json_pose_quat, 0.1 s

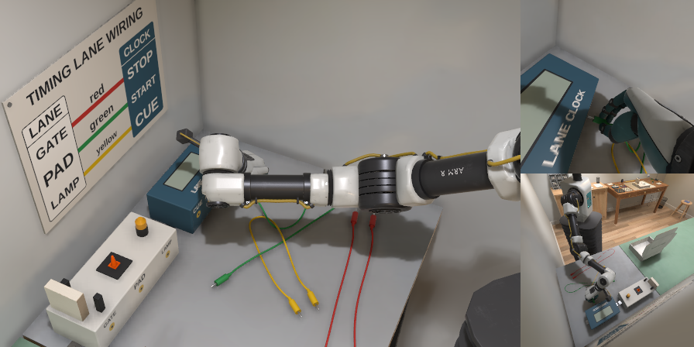R 341 -663 46, 6 -8 -100, -81 -59 0, 5, tips 15 36 124, 24 56 126, 6 56 125, -10 42 56, -22 42 51. Base. Camera 637 320 1052, -24 -69 -68, -95 33 1
{"arm": {"position": [0.341, -0.663, 0.046], "rotation": [0.020, 0.890, -0.454, 0.044], "gripper": 0.005, "thumb": [0.015, 0.036, 0.124], "index": [0.024, 0.056, 0.126], "middle": [0.006, 0.056, 0.125], "ring": [-0.010, 0.042, 0.056], "little": [-0.022, 0.042, 0.051]}, "base": [0.000, 0.000, 0.000]}

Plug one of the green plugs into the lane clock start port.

{"arm": {"position": [0.341, -0.664, 0.047], "rotation": [0.020, 0.890, -0.454, 0.045], "gripper": 0.000, "thumb": [0.017, 0.053, 0.117], "index": [0.021, 0.045, 0.122], "middle": [0.006, 0.048, 0.121], "ring": [-0.010, 0.042, 0.057], "little": [-0.021, 0.041, 0.051]}}
